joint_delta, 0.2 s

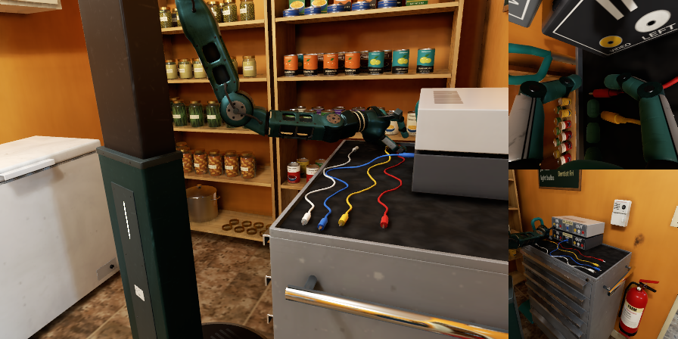R joints 46 12 71 122 -24 58, 534 -362 983, 74 -37 -56, -50 25 -83, 36, tips 0 -26 152, 23 13 152, -23 13 152. Torso joints 814. Base. Camera -536 -844 1272, 66 69 -30, 71 -70 -5

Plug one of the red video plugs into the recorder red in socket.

R522496526342458656501t500500500i500500500m500500500 B500500500
